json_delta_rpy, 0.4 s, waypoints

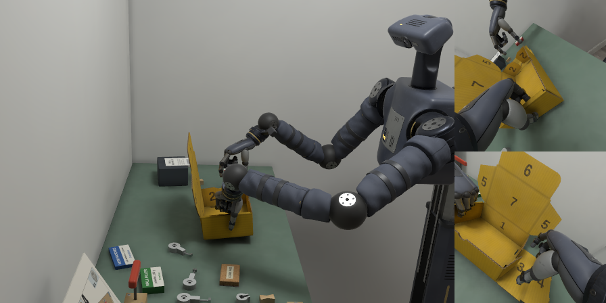R 590 -157 961, 11 27 -96, 97 20 16, 47, tips 15 4 127, 15 89 123, 6 43 74, -10 40 66, -21 39 60. L 603 104 917, 6 0 -100, -4 100 -1, 5, tips 14 -29 125, 17 -53 123, 6 -46 61, -11 -43 56, -22 -42 51. Base. Camera 678 1526 1678, -4 -94 -35, -100 2 4

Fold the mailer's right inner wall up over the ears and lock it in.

{"right": {"position": {"x": 6.9, "y": -15.8, "z": -4.3}, "rotation": {"roll": -2.2, "pitch": 1.5, "yaw": 17.7}, "grip": 0.38, "thumb": {"thumb_x": 0.1, "thumb_y": 7.2, "thumb_z": -12.5}, "index": {"index_x": 0.5, "index_y": -9.7, "index_z": -14.7}, "middle": {"middle_x": 0.0, "middle_y": 0.0, "middle_z": -0.1}, "ring": {"ring_x": -0.1, "ring_y": -0.1, "ring_z": 0.3}, "little": {"little_x": -0.1, "little_y": 0.5, "little_z": 0.1}}, "left": {"position": {"x": 0.8, "y": -32.2, "z": 33.1}, "rotation": {"roll": 0.1, "pitch": 0.6, "yaw": -1.6}, "grip": 0.23, "thumb": {"thumb_x": 1.0, "thumb_y": 9.1, "thumb_z": -0.1}, "index": {"index_x": -1.0, "index_y": -16.8, "index_z": 1.9}, "middle": {"middle_x": 0.0, "middle_y": 1.5, "middle_z": 5.8}, "ring": {"ring_x": 0.5, "ring_y": 2.8, "ring_z": 5.3}, "little": {"little_x": 0.6, "little_y": 1.7, "little_z": 4.7}}, "base": {"forward": -0.1, "left": 0.0, "turn_left": 0.0}}
